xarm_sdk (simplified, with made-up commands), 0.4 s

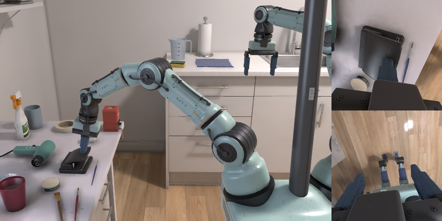R 363 4 341, 0 0 -100, 0 -100 0, 94. L 196 699 74, 0 21 -98, 0 -98 -21, 0. Camera -919 354 670, 93 2 -36, 2 -100 0
right.set_servo_cartesian([362.8, 4.2, 341.3, -179.9, -0.1, 0.0])
right.set_gripper_position(850)
left.set_servo_cartesian([195.6, 699.2, 73.8, -167.7, 0.2, 0.1])
left.set_gripper_position(0)

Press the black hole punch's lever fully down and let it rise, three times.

right.set_servo_cartesian([363.4, 6.3, 341.0, -180.0, 0.0, 0.0])
left.set_servo_cartesian([195.6, 698.0, 44.1, -168.0, 0.3, 0.2])
